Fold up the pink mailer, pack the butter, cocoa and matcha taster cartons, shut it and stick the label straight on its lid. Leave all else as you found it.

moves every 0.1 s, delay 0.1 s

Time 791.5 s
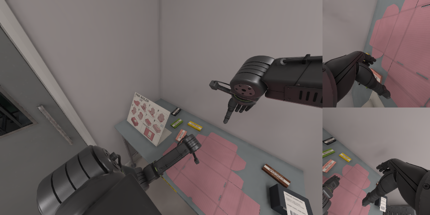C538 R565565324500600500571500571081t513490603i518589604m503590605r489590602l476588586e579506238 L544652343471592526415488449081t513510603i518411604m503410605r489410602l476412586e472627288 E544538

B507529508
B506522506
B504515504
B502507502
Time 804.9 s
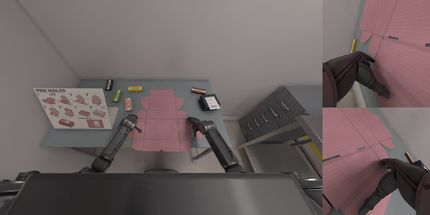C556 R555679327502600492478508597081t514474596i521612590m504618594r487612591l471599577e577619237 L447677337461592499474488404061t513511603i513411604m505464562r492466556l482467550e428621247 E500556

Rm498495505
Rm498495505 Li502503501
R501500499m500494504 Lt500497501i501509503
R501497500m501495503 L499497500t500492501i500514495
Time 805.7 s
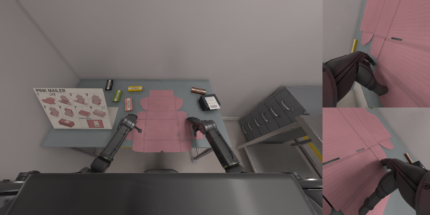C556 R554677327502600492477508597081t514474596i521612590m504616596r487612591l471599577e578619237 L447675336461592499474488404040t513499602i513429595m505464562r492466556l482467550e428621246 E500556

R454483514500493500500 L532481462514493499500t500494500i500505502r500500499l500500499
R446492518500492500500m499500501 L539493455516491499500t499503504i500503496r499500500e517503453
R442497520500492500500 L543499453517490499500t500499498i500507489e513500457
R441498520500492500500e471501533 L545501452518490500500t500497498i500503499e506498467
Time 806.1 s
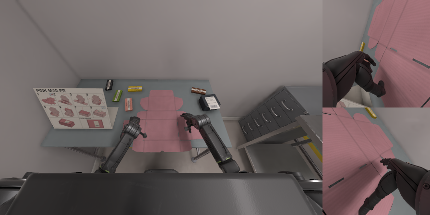C556 R541670332503600492471509595081t514474596i521612591m504618595r487612591l471599577e572620244 L456667326462592508481501402032t513491596i513429600m505464562r492466555l482467550e432622234 E500556

R440498521500492501500e477497537 L545503452519491499500t500486495i501513501m500500498r500500498l500500498e507497470
R441497520501492501500e484492542 L544504451519492497500t499501498i500502496m500499500r501500500l500500501e510496468
R443500519501492501500e488488545 L541506450519494492500t500502498i500497494m500500501l500500501e511494466
R451511516501493500500e489486543 L533510453517499485500i499494495m500500501r500500501
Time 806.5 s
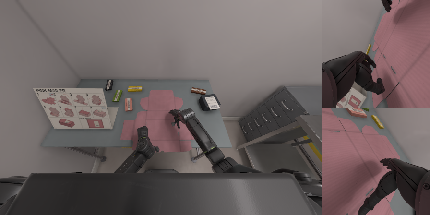C556 R521670339503600491462509592081t514474596i521612591m504618595r487612591l471599577e564620256 L470668311461589522492521403021t513484592i513437596m505463561r491467554l482467549e434622223 E500556

R462522513500495500500e486488535 L524513458516504479500i500499499e488489467
R477525508500497500500 L515515465513507477500i500501500e480488474
R488522503 L509514470510509478500
R496517500 L506512476507509482500
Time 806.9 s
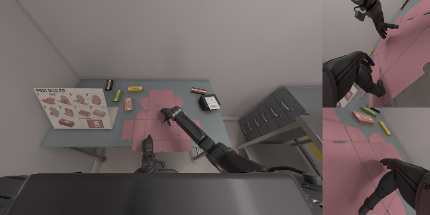C556 R507675344505600492456510589081t514474596i521612591m504618595r487612591l471599577e559616268 L479672297479590539498540408028t513489591i513432592m505463562r492467555l482467550e432618212 E500556

R499513499 L505510481506508485500
L503507488
Rm500498502
Rm500496504 L501501499500501498500
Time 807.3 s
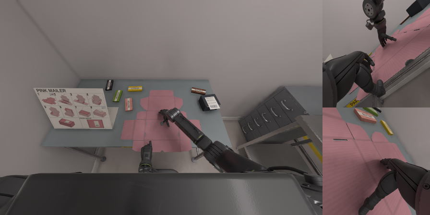C556 R506679345504600493456508589081t514474596i521612591m503619594r487612591l471599577e558616269 L482675291499588547498547412028t513489591i513432592m505463562r492467555l482467550e425616211 E500556

R501504500m501493505
Rm501491506
Rm502490507
Rm502489507 L500500500
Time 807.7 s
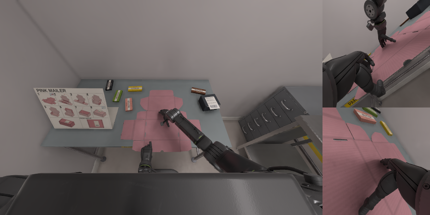C556 R506679346503600494456507589081t514474596i521612591m503618595r487612591l471599577e558616269 L482676291501588547498547412028t513489591i513432592m505463562r492467555l482467550e425616211 E500556

Rm502489507
Rm501489507 L500500501
Rm501490507
hold
Rm500491506
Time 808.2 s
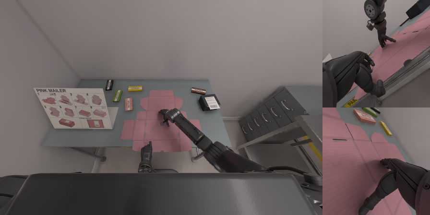C556 R506679346503600495456506589081t514474596i521612591m504617596r487612591l471599577e558616269 L482676291501588547498547412028t513489591i513432592m505463562r492467555l482467550e425616211 E500556

Rm500491506
hold
Rm500491506
R502506498498500500500 L501503498500499500500
R502508498501500501500 L502508494500498500500
R502510498502500502500 L503513493
R502511497503500502500 L502515496
R502511497m500491505 L501514503
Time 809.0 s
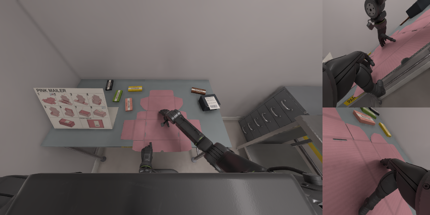C556 R506680346501600498455502590081t514474596i521612591m503617596r487612591l471599577e559617268 L482678290500588547499547412028t513489591i513432592m505463562r492467555l482467550e426616210 E500556

R502512498500500500500 L500511509
R502512498500500500500t501502501m501492504 L500507515
Rt502504503m501493505 L500503520
Rt503505504m502494505 L500498520
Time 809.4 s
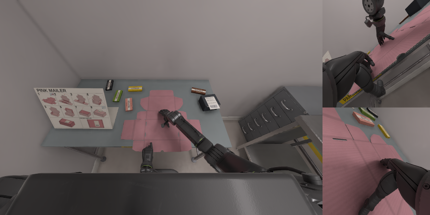C556 R506681346500600501455499590081t514471594i521612591m503616596r487612591l471599577e559617267 L483682292500588547499547412028t513489591i513432592m505463562r492467555l482467550e428618213 E500556

Rt504505504m502495505 L501494516
Rt505506504m502495505 L501489510
L500486506499500500500t499500500
L502481505497500500500
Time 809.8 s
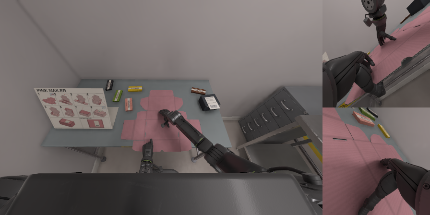C556 R506681346500600501455499590081t515472594i521612591m504617596r487612591l471599577e559617267 L483680297500588547499547412029t513489591i513432592m505463562r492467555l482467550e429618216 E500556

L505478508493499500500
L509475512490499500500t499499499
L512474517488500500500t500498498
L514474522487500500500
